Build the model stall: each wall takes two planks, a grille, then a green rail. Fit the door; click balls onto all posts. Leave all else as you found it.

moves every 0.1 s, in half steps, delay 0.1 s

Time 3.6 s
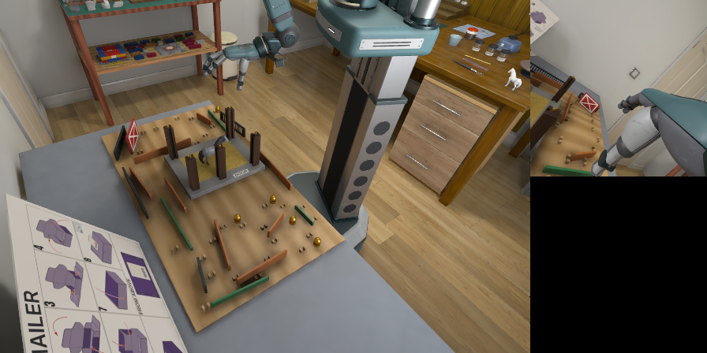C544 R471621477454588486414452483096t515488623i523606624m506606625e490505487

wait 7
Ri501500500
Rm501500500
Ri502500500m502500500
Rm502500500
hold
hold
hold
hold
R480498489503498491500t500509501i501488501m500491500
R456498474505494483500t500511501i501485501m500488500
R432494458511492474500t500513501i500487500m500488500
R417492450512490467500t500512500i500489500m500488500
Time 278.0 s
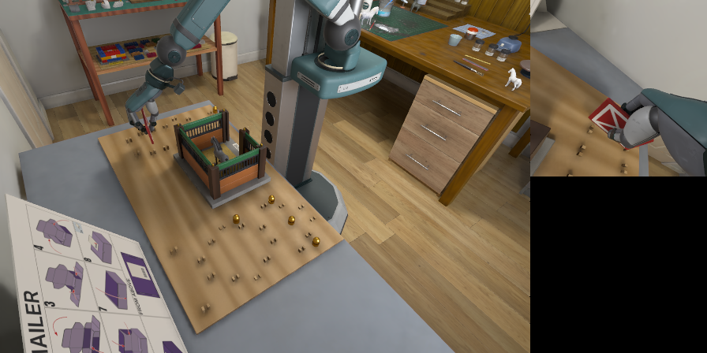C544 R418643439504600502408504460000t515538624i524553625m507554625e503533480

hold
R500474500
R501446501
R511424500
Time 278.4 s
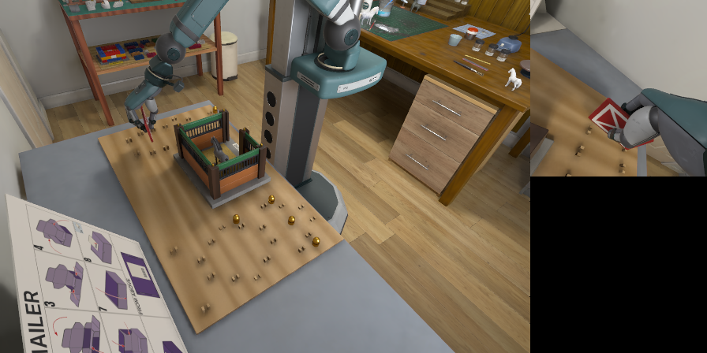C544 R418640439504600502408504460000t515538624i524553625m507554625e504532480

R524418501500498500500
R545420500499496501500t503519492
R568430499499496501500
R593452499497494503500
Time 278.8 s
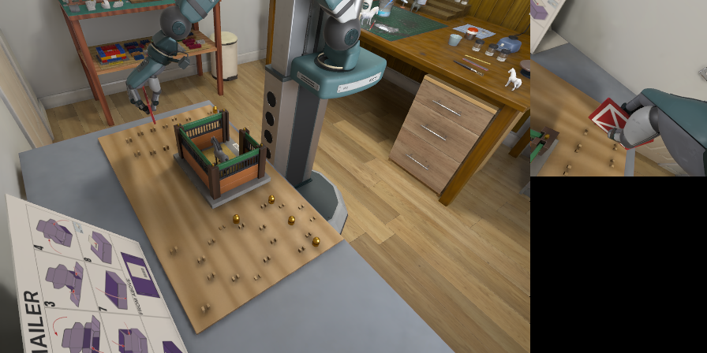C544 R425624439503600501409503459000t515538624i524554626m507554625e513522483

R612472500497492503500
R623488500497488503500
R626496500497488503500
R627502499497486503500
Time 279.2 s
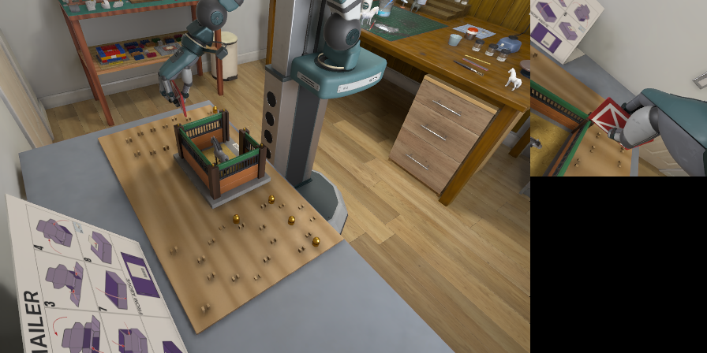C544 R451618439499600499412499452000t515538624i524554626m507554625e534510490

R626502497497486503500
R623500497497484503500
R613502496496486501500
R582516496497490500500
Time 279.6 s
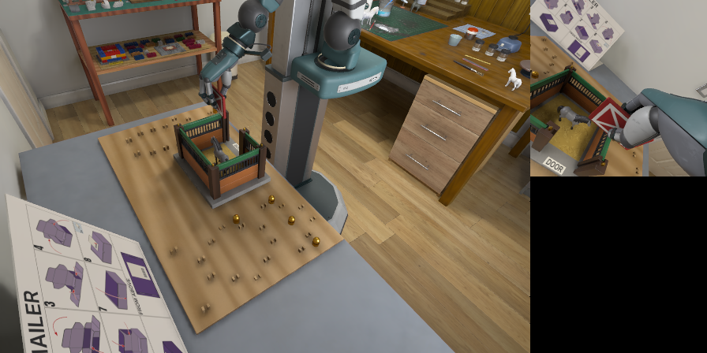C544 R476618439496600496418495443000t515538624i524554626m507554625e549505496

R547528495499494499500
R520522494500496500500
hold
hold
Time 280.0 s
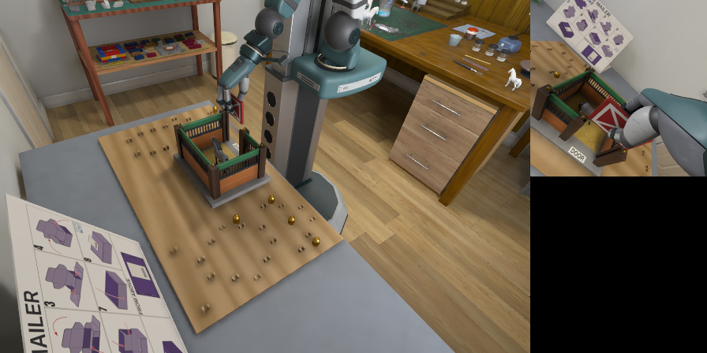C544 R482622438496600495420494440000t515538624i524554626m507554625e550505496

hold
hold
R500500500
R500506500
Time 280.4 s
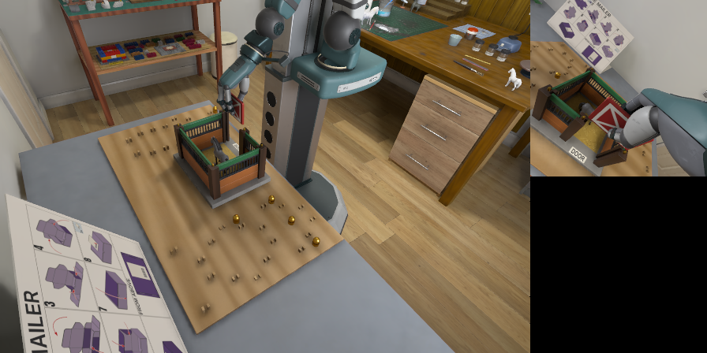C544 R482622438496600495420494440000t515538624i524554626m507554625e550505496

R500516500500498500500
R500522500500498503500
R500520500
R501514499
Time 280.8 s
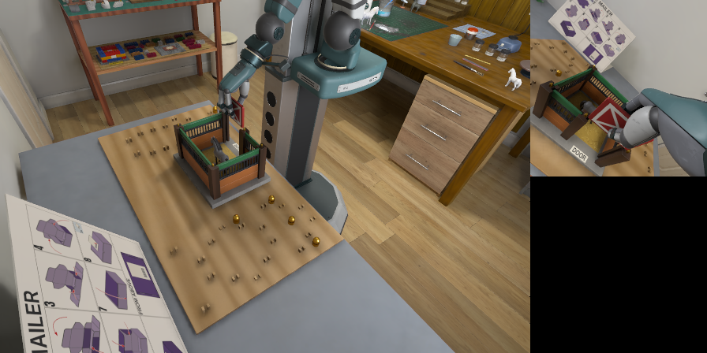C544 R482626438495600495421493440000t515538624i524554626m507554625e547505494

R501510496
hold
R496502499i498491497m498491496
R497502503
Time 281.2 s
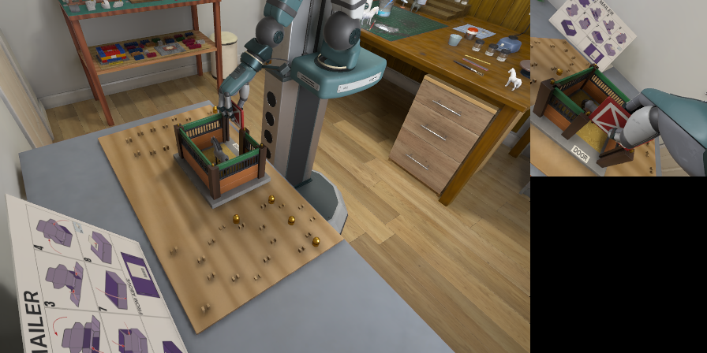C544 R482627438495600495421493440000t515538624i524554626m507554625e546506493

R501504504
R506502503
R503502497
R501504496
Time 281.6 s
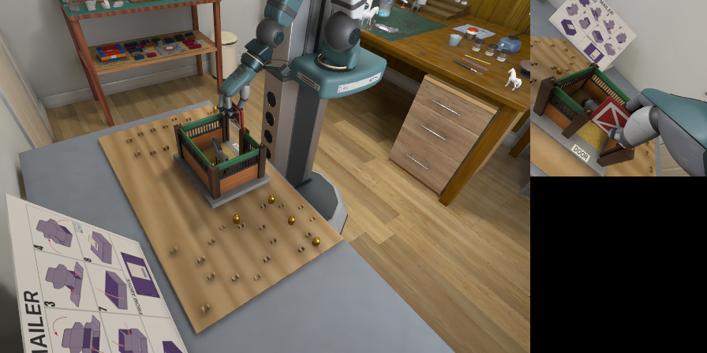C544 R482628438495600495421493440000t515539623i524554626m505554625e546506493

R499506499
R500506500
hold
hold
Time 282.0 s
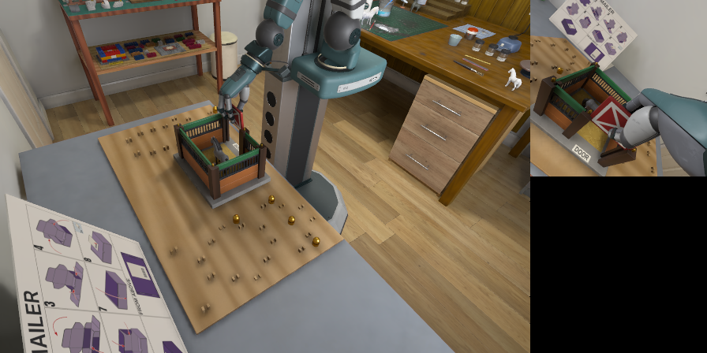C544 R482629438495600495421493440000t515539623i524554626m505554625e545506492

hold
R501512501
R501524501
R500536500t503517493i498490496
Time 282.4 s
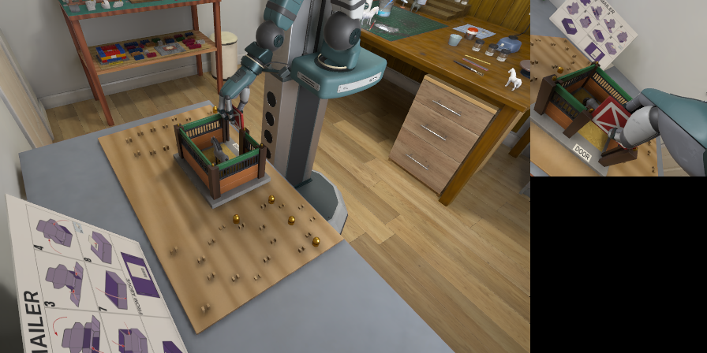C544 R482630438495600495421493440000t515539623i524554626m505554625e544506491

R500544500
R500556500
R499564501
R500564500
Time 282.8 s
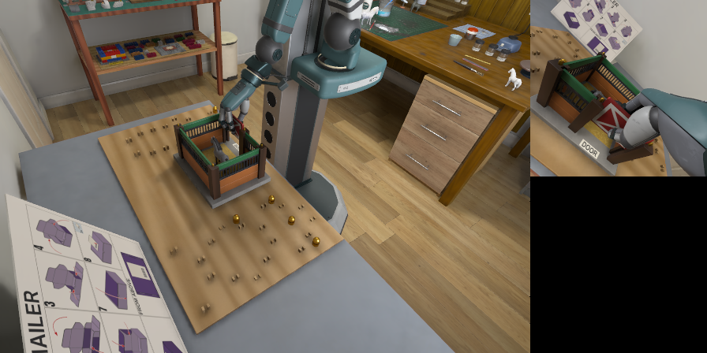C544 R482642438495600495421493440000t515538623i524553626m505553625e534511483

R500556500
R500544500
R500534500
R500522500
